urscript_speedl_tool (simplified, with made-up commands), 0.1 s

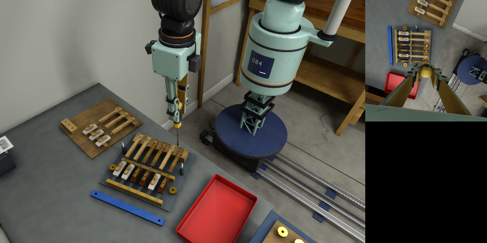R -11 537 570, 0 100 0, 46 0 89, 31. Base. Camera 785, 1 72 70, 100 -1 0

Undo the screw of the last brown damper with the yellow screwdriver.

speedl(in_tool([-0.015, 0.007, 0.001, -0.01, 0.01, 1.44]), a=5)
rq_move(224)
set_base([0.000, 0.000, 0.00])
